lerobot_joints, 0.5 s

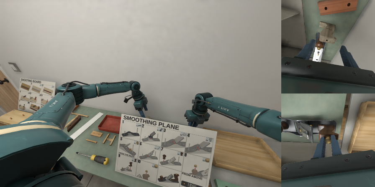R joints 90 2 -115 47 -73 73 11, 588 -42 125, 0 0 -100, 52 -86 0, 17. L joints 80 52 -90 83 99 -68 -46, 537 252 148, 9 -33 -94, 96 27 0, 70. Torso joints 498. Base. Camera 108 44 598, 74 42 -53, 49 -87 0
{"right_j1.pos": 90.4, "right_j2.pos": 1.9, "right_j3.pos": -114.5, "right_j4.pos": 46.8, "right_j5.pos": -72.6, "right_j6.pos": 72.5, "right_j7.pos": 11.0, "right_grip.pos": 15, "left_j1.pos": 80.2, "left_j2.pos": 51.6, "left_j3.pos": -89.7, "left_j4.pos": 83.1, "left_j5.pos": 99.3, "left_j6.pos": -67.8, "left_j7.pos": -46.3, "left_grip.pos": 64, "t1.pos": 497.8, "forward.pos": 0.0, "left.pos": 0.0, "turn_left.pos": 0.0}

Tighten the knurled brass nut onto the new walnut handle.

{"right_j1.pos": 91.8, "right_j2.pos": 0.8, "right_j3.pos": -119.2, "right_j4.pos": 46.3, "right_j5.pos": -67.8, "right_j6.pos": 70.7, "right_j7.pos": 78.6, "right_grip.pos": 0, "left_j1.pos": 80.0, "left_j2.pos": 51.5, "left_j3.pos": -89.8, "left_j4.pos": 83.0, "left_j5.pos": 99.2, "left_j6.pos": -67.5, "left_j7.pos": -46.4, "left_grip.pos": 64, "t1.pos": 500.5, "forward.pos": -0.2, "left.pos": 0.0, "turn_left.pos": 0.0}
